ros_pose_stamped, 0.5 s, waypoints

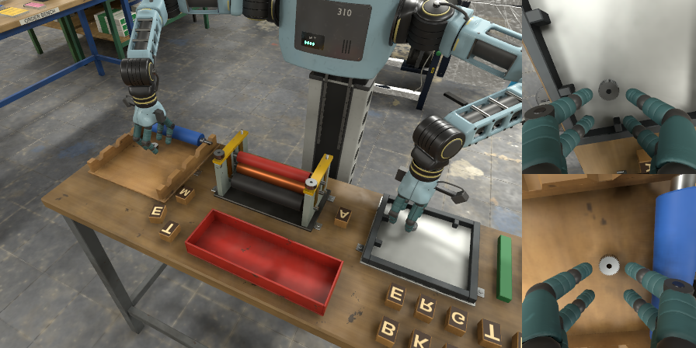R 454 -374 860, 0 0 -100, -100 8 0, 36, tips 19 -26 131, 19 26 131, -19 26 131, -19 -26 131. L 408 322 858, 0 0 -100, 98 -21 0, 37, tips 19 27 131, 19 -26 131, -19 -26 131, -19 25 131. Base. Camera 1025 273 1469, -65 -35 -67, -46 89 -1
right_pose: {position: {x: 0.4538, y: -0.3741, z: 0.8598}, orientation: {x: 0.678, y: -0.735, z: 0.001, w: 0.000}}
right_gripper: {position: 0.0360}
right_thumb: {thumb_x: 0.0186, thumb_y: -0.0263, thumb_z: 0.1309}
right_index: {index_x: 0.0186, index_y: 0.0259, index_z: 0.1309}
right_middle: {middle_x: -0.0186, middle_y: 0.0258, middle_z: 0.1310}
right_ring: {ring_x: -0.0186, ring_y: -0.0258, ring_z: 0.1312}
left_pose: {position: {x: 0.4084, y: 0.3217, z: 0.8581}, orientation: {x: -0.777, y: -0.630, z: 0.000, w: 0.000}}
left_gripper: {position: 0.0365}
left_thumb: {thumb_x: 0.0187, thumb_y: 0.0266, thumb_z: 0.1312}
left_index: {index_x: 0.0186, index_y: -0.0261, index_z: 0.1311}
left_middle: {middle_x: -0.0186, middle_y: -0.0259, middle_z: 0.1311}
left_ring: {ring_x: -0.0186, ring_y: 0.0255, ring_z: 0.1312}
base: {forward: 0.0000, left: 0.0000, turn_left: 0.000}

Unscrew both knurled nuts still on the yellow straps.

right_pose: {position: {x: 0.4762, y: -0.3127, z: 0.9342}, orientation: {x: 0.468, y: -0.884, z: 0.002, w: 0.000}}
right_gripper: {position: 0.0361}
right_index: {index_x: 0.0186, index_y: 0.0256, index_z: 0.1308}
right_middle: {middle_x: -0.0186, middle_y: 0.0258, middle_z: 0.1305}
right_ring: {ring_x: -0.0186, ring_y: -0.0262, ring_z: 0.1313}
left_pose: {position: {x: 0.4154, y: 0.2850, z: 0.9209}, orientation: {x: -0.995, y: -0.100, z: 0.000, w: 0.000}}
left_gripper: {position: 0.0363}
left_thumb: {thumb_x: 0.0188, thumb_y: 0.0269, thumb_z: 0.1304}
left_index: {index_x: 0.0186, index_y: -0.0265, index_z: 0.1313}
left_middle: {middle_x: -0.0186, middle_y: -0.0257, middle_z: 0.1307}
left_ring: {ring_x: -0.0186, ring_y: 0.0252, ring_z: 0.1307}
base: {forward: 0.0001, left: 0.0000, turn_left: 0.000}
